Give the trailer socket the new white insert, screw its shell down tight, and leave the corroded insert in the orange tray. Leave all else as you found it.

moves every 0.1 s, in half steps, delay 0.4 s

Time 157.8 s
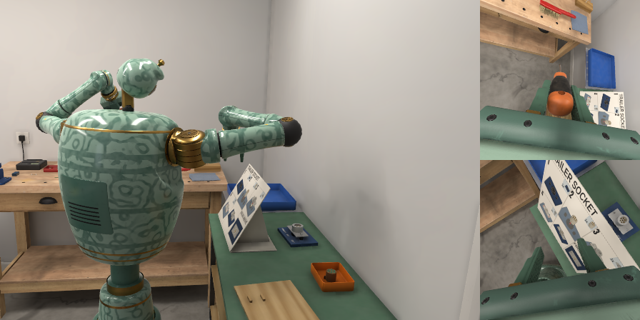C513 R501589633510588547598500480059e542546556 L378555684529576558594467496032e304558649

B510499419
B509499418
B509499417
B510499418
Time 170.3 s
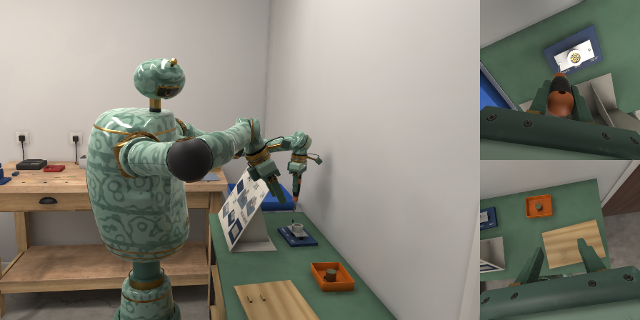C513 R533589513546588511522500403059e476546441 L568625654498600500456499410032e499582666

L499506501
L497508500
L499508499
L500504500500506500500
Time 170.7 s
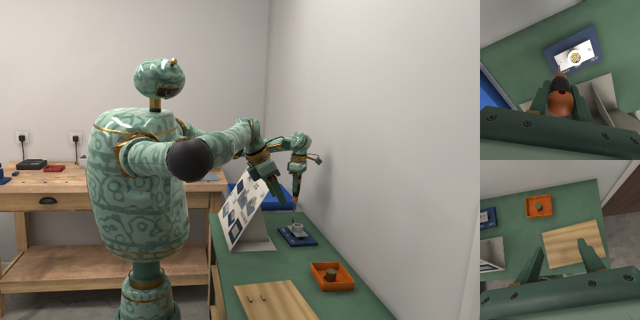C513 R533589513546588511522500403059e476546441 L568625654498600500456499410032e499582666

L501502499499546499500e500514494
L500504497499588499500
L500504497499606499500
L500500497499608499500
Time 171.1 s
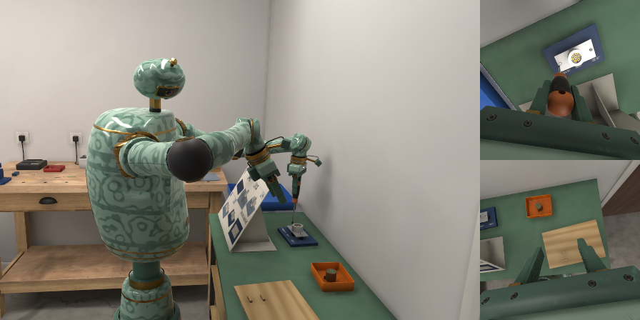C513 R533589513546588511522500403059e476546441 L567627654498600501456500410032e499583666

L499498499500610500500
L500498500500610500500
L500498500500608500500
L497500500500608500500
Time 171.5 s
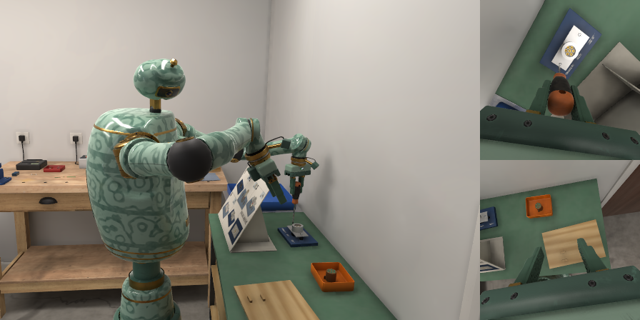C513 R533589513546588511522500403059e476546441 L568628654499600501410499456032e499585664

L497498500500608500500
L500498500500600500500
L500500500500562500500
L497500500500522500500
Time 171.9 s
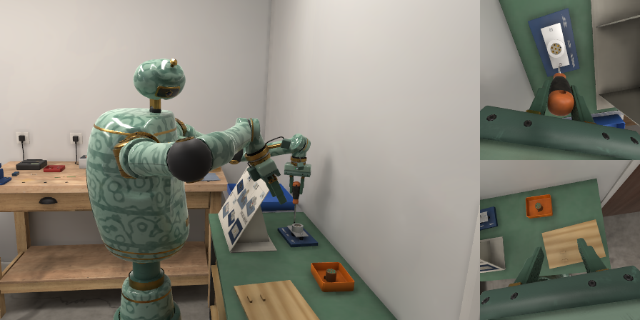C513 R533589513546588511522500403059e476546441 L568628654500600501407500537032e499587663

L497498500
hold
L500498500500500500500
L500500500
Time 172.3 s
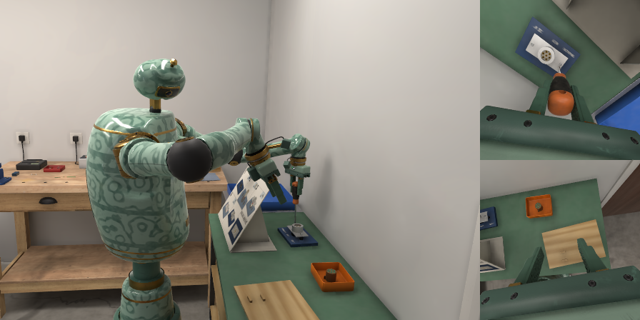C513 R533589513546588511522500403059e476546441 L568628654501600501444500583032e498589663

L500504500
L499506501
L497504500
L500498500
L500498500
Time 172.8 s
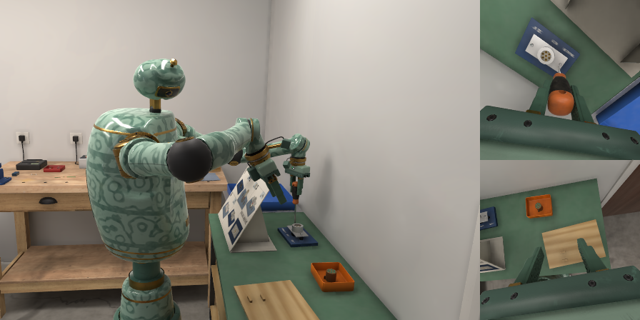C513 R533589513546588511522500403059e476546441 L568628654501600501444500583032e498589663

hold
hold
hold
hold
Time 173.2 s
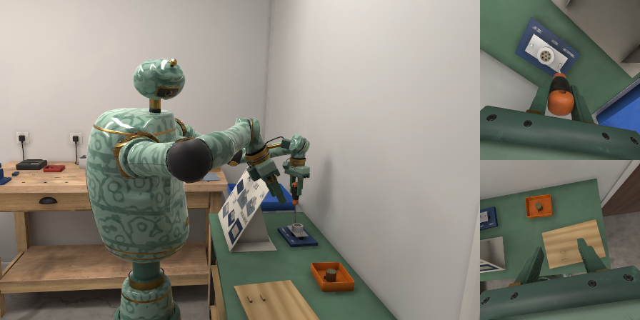C513 R533589513547588511522500403059e476546441 L567628654501600501444500583032e498589663

L500502500500542500500
L500504500500584500500
L499504499500598500500
L499504499499598501500
L499504499499598501500
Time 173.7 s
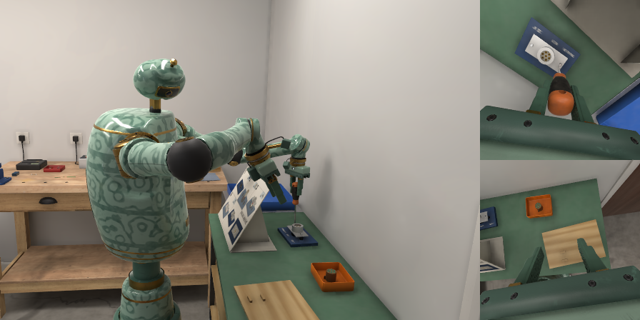C513 R533589513546588511522500403059e476546441 L568628654501600501444500583032e498589663

L499504499499598501500
L499506499499600501500
L499504499499592501500
L499504499499556501500
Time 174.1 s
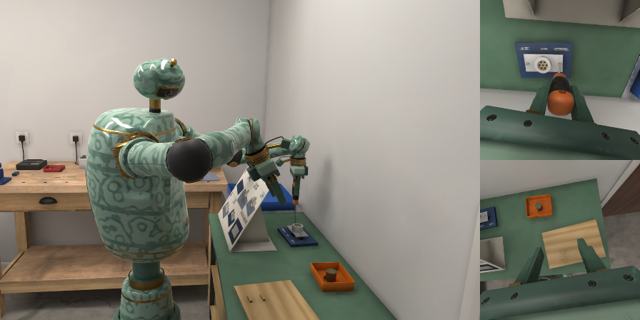C513 R533589513547588511522500403059e476546441 L568628654501600501500499600032e498590662

L499504499499520501500
hold
hold
L499496499
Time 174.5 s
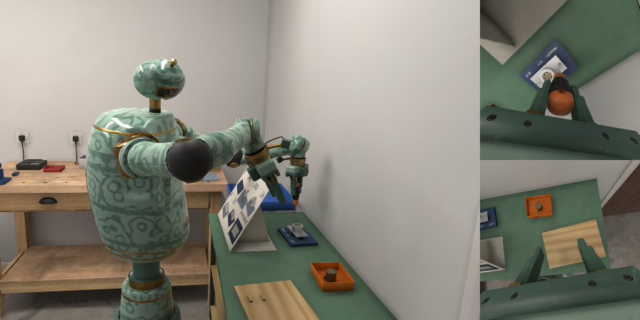C513 R533589513547588511522500403059e476546441 L568628654501600500573499568032e498591661

L500490500500490500500
L500488500499452499500
L500494500499410499500
L499498501500392500500
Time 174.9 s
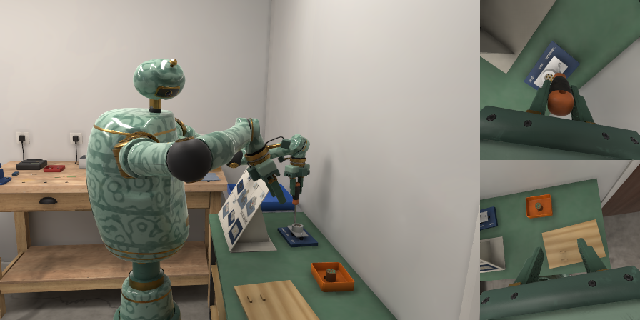C513 R533589513547588511522500403059e476546441 L568628654501600500579499561032e498591661

L499498501501390499500e503496503
L500498500501390499500
L499498499500388500500
L499496501500388500500
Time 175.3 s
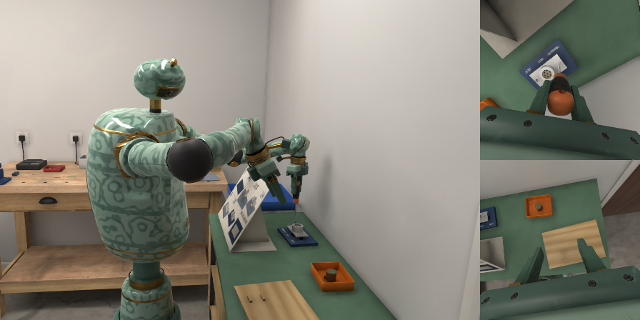C513 R533589513546588511522500403059e476546441 L568627654501600499561500579032e498590662

L499498501500390500500
L499498501500388500500
L497498500500390500500
L497498500500390500500
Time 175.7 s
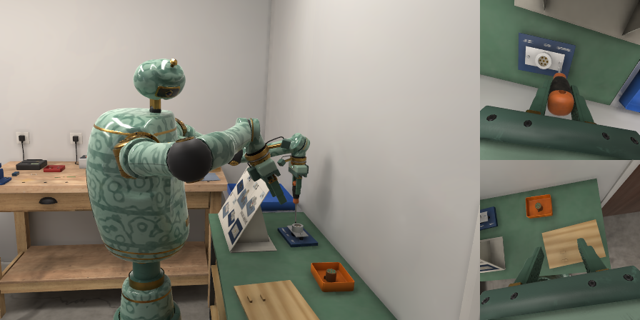C513 R533589513546588511522500403059e476546441 L568627654501600501470499595032e498588663

L499498501500388500500
L499498501500388500500
L499498499500390500500e501496501
L499498499501388499500
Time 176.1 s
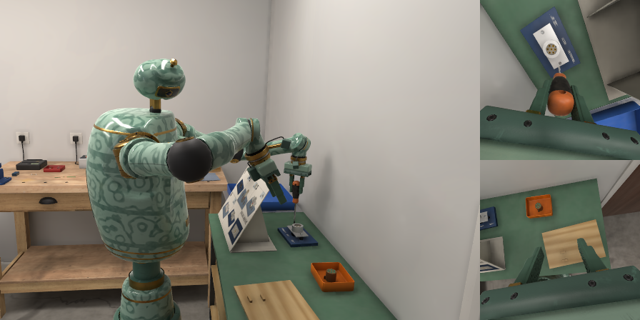C513 R533589513546588511522500403059e476546441 L568627654499600501408499540032e499586664

L499500499501388499500
L499498499500388500500
L497498500500390500500
L499498501500390500500
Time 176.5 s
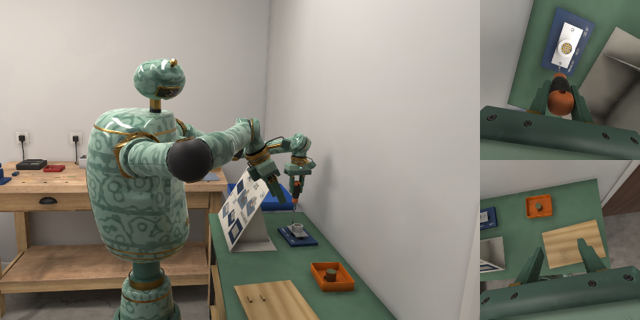C513 R533589513546588511522500403059e476546441 L568627654498600501406499467032e499584665

L500498500499388499500
L499498499499388499500
L499498499500398500500
L500506500500438500500
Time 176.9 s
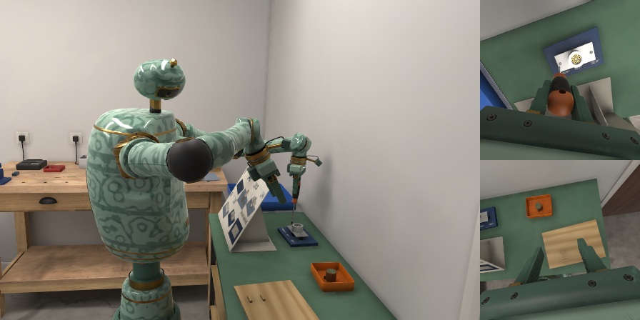C513 R533589513546588511522500403059e476546441 L567627654498600500463499407032e499582667

L500512500500478500500
hold
hold
hold
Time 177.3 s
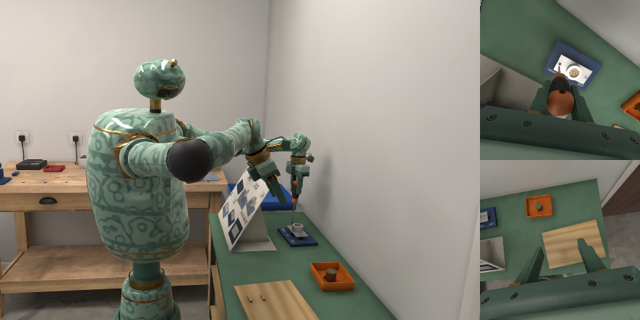C513 R533589513546588511522500403059e476546441 L567627654499600498553499415032e499579668

L500502500500546500500
L500502500500592500500
L499502501500606500500
L500502503500606500500
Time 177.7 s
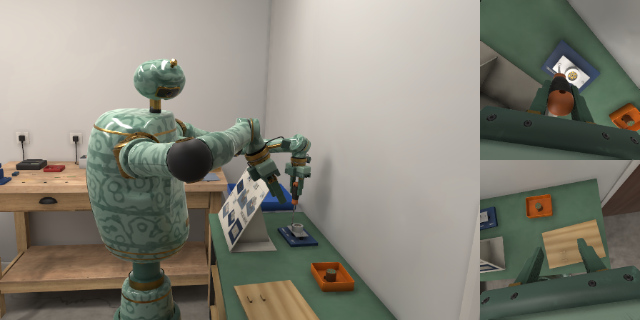C513 R533589513546588511522500403059e476546441 L568629654499600498561499421032e498580668

L500502503501608499500
L499502501503608500500
L500502503503608500500
L501502501501608499500
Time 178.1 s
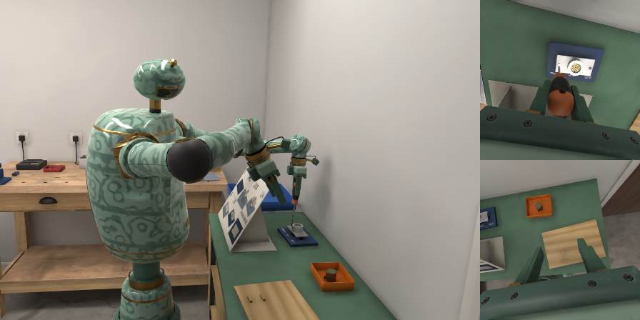C513 R533589513546588511522500403059e476546441 L568629654498600498501498400032e499581667

L499502501501606499500
L499502501500608500500
L499502501500608500500
L500504500501608499500
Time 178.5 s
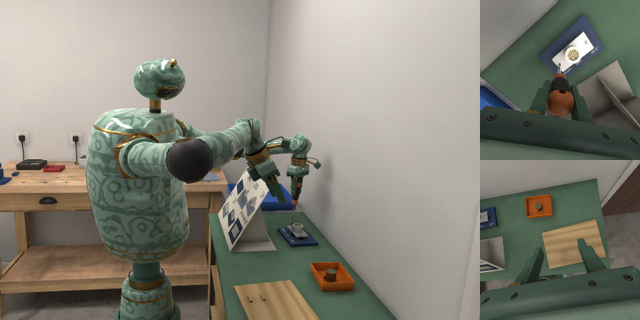C513 R533589513546588511522500403059e476546441 L568629654498600500428498431032e499583666

L500504500501608499500
L500504500500608500500
L500504500500606500500e497516492
L500504500499608499500
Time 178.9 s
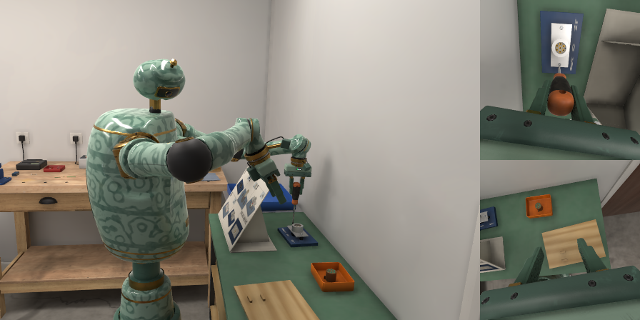C513 R533589513547588511522500403059e476546441 L567629654499600501400499506032e499585665

L500504500499608499500
L500504500499606499500
L500504500500606500500
L500504500500608500500
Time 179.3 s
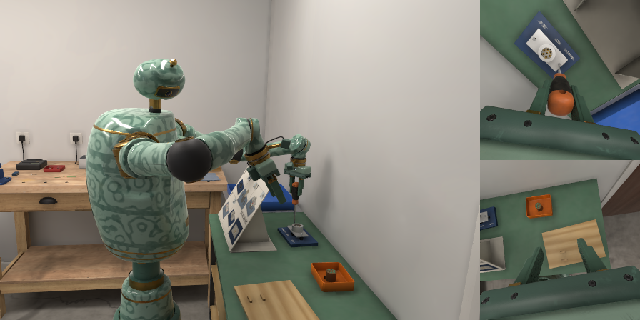C513 R533588513547588511522500403059e476546441 L567629654500600502429498570032e499587664

L501502499499608501500
L501500499499600501500
L501494499497562500500
L499490499499514499500
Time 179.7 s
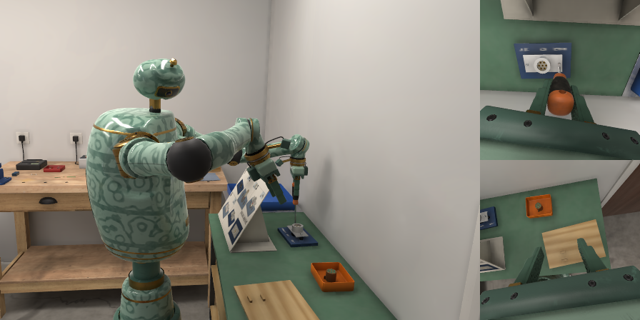C513 R533589513546588511522500403059e476546441 L567629654502600501513498599032e498589663

L497492500500456500500
L499496501500410500500
L501496501500392500500
L500498500500390500500
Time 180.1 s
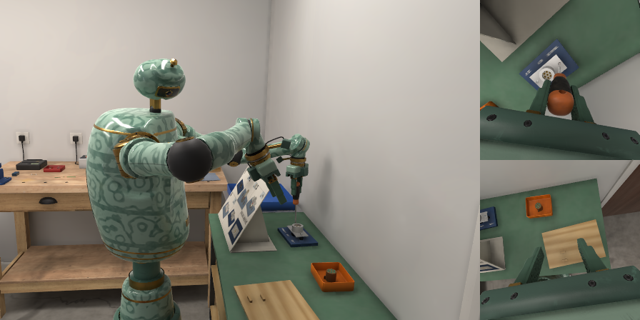C513 R533589513546588511522500403059e476546441 L568628654502600499565499576032e498590663

L499498501500390500500e501496501
L499498501501388499500
L499498499501388499500
L499498499500388500500
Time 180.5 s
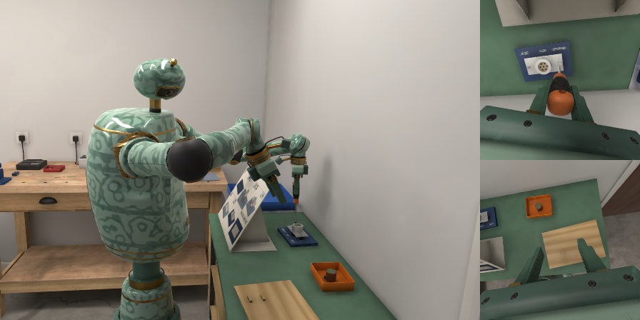C513 R533589513546588511522500403059e476546441 L568627654501600500504499600032e498588664

L499498501500390500500
L499498501500390500500
L499498501500388500500
L497498500500388500500
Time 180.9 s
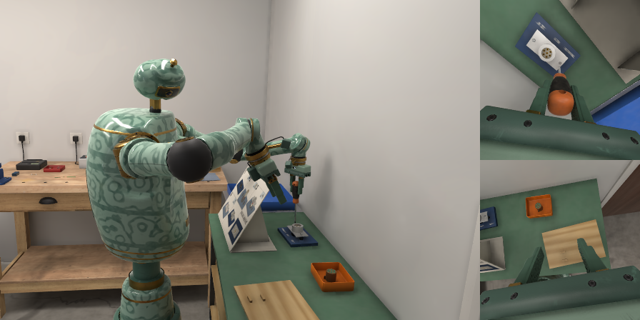C513 R533589513546588511522500403059e476546441 L568627654501600502427499568032e498587664

L499498499500388500500
L499498499500388500500
L497498500500390500500
L499498501501390499500
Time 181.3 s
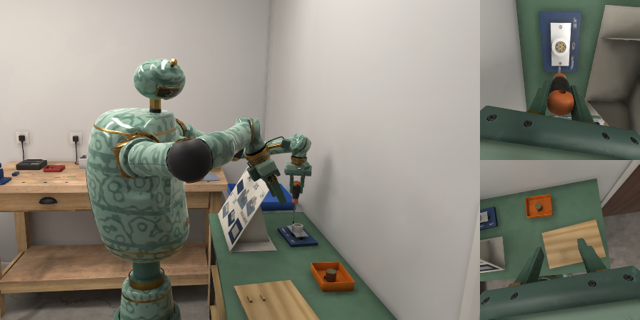C513 R533589513546588511522500403059e476546441 L568627654499600501401499490032e499584665

L500498500501390499500
L499498499499388499500
L499498499499388499500
L499498499500388500500
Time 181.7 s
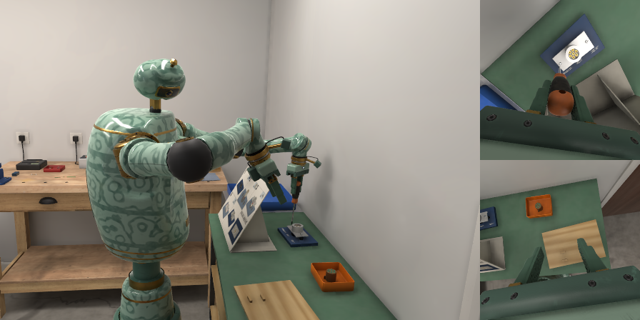C513 R533589513546588511522500403059e476546441 L568627654498600500443499418032e499581666

L500498500500390500500e500494503
L500500500501398499500
L497506500500436500500
L499510501
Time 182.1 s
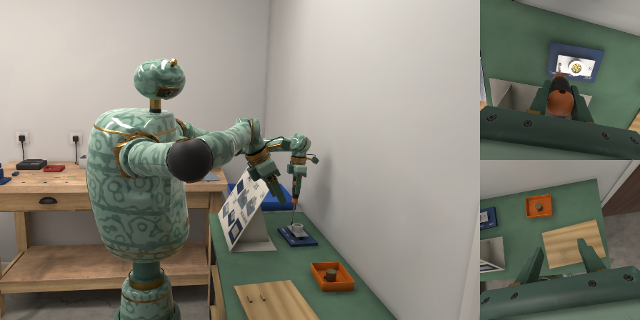C513 R533589513546588511522500403059e476546441 L568627654499600499524499403032e499579668

L499508501500496500500
hold
hold
hold
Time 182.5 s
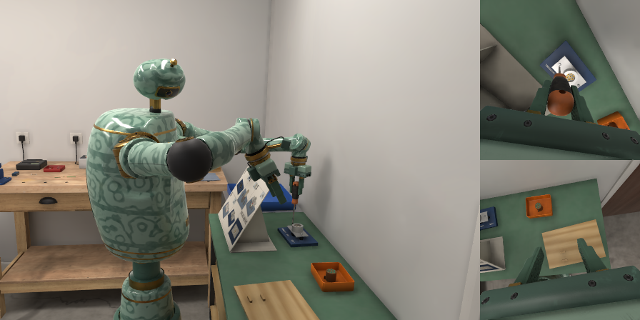C513 R533589513546588511522500403059e476546441 L567628654499600498575499434032e498578669

L500504500500548500500
L500502500500596500500
L500502500500612500500
L500502500500614500500
L499502501500612500500
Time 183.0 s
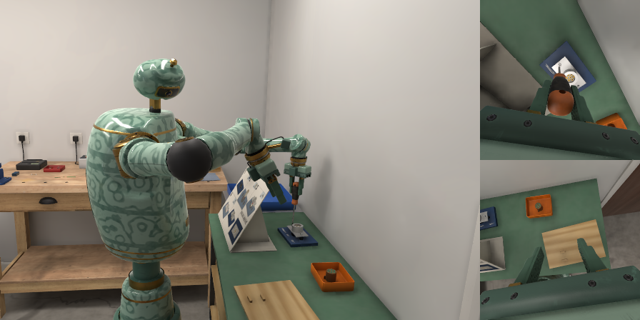C513 R533589513546588511522500403059e476546441 L567629654499600498576500435032e498578669

L499504501501612499500
L500504503503612500500
L500504503503612500500
L499504501501614499500
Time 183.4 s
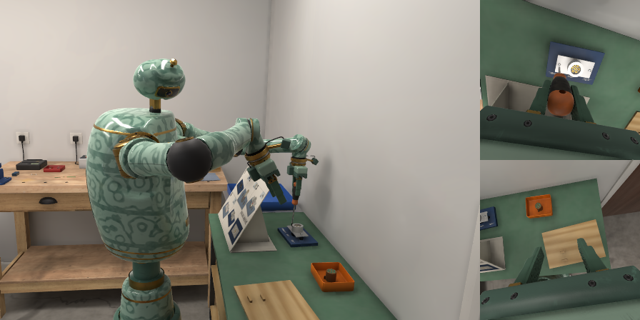C513 R533589513546588511522500403059e476546441 L568629653499600498508498400032e499580668

L500504503501614499500
L500504503501612499500
L499504501501612499500
L500504500500612500500
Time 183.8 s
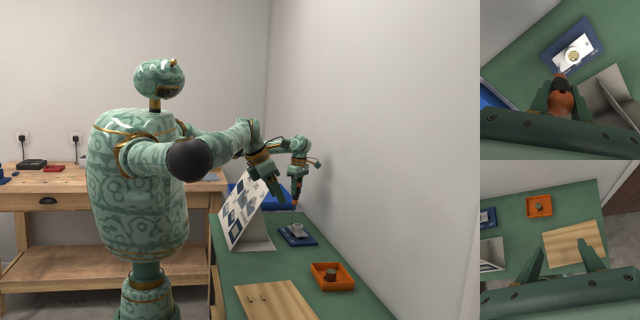C513 R533589513547588511522500403059e476546441 L568629654498600499430498429032e499582666

L500504500500612500500
L500504500500612500500
L500504500501612499500
L500504500499612499500
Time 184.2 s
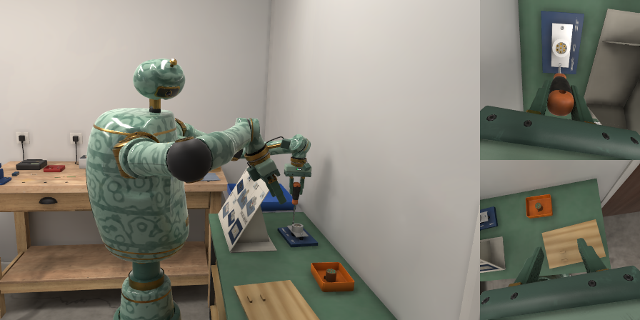C513 R533589513547588511522500403059e476546441 L567629654499600501400499506032e499584666

L500504500499612499500
L500504500500614500500
L499504499500614500500
L499502499499612501500
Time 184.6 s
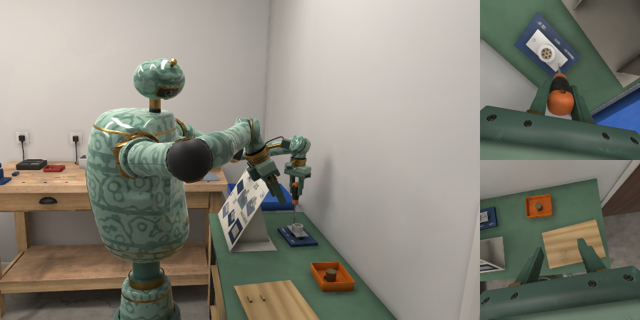C513 R533589513547588511522500403059e476546441 L568629654499600501431499572032e498586665

L501500499499604501500e501512490
L501496499497564500500
L500490500500514500500
L499490501500456500500
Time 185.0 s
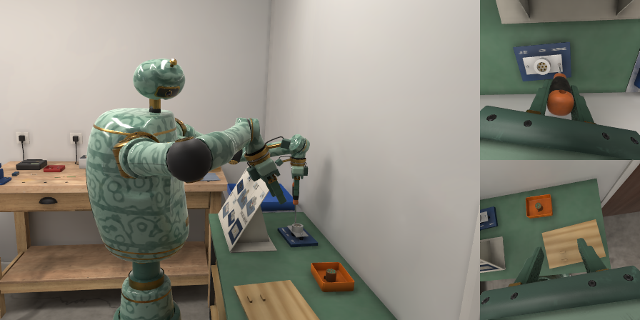C513 R533589513547588511522500403059e476546441 L568629654501600501521498598032e498588664

L497496500500410500500
L499498501500392500500
L500498500501388499500
L500498500501388499500
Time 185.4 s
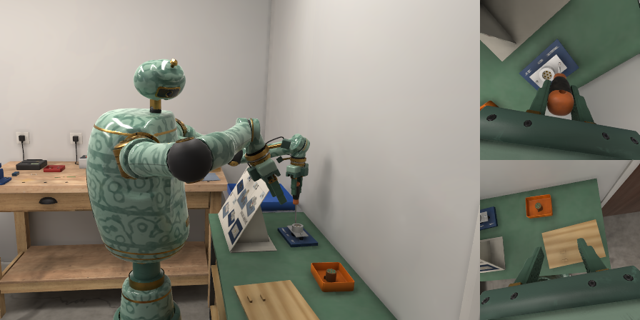C513 R533589513546588511522500403059e476546441 L568628654501600500564500577032e498589663

L499498501500390500500
L499498501500390500500
L499498501500388500500
L497498500500388500500
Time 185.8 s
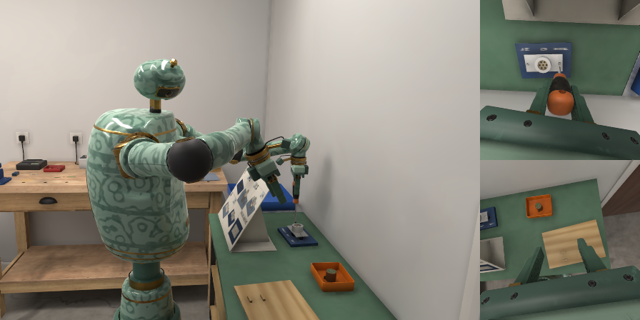C513 R533589513546588511522500403059e476546441 L568627654501600501492499600032e498587664

L499498499501388499500
L499498499501388499500
L499498501500388500500
L499498501500390500500
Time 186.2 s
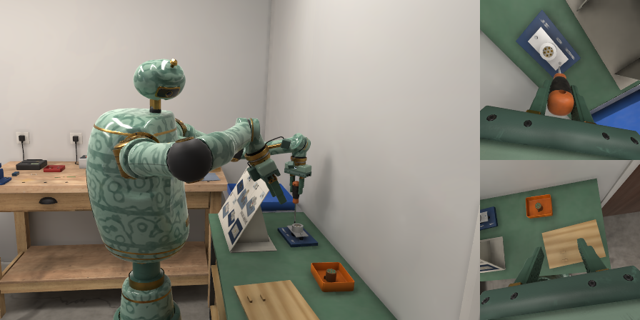C513 R533589513546588511522500403059e476546441 L568627654500600501427499568032e499584665

L497498500500390500500e499496501
L497498500500390500500
L499498499500388500500
L499498499501388499500
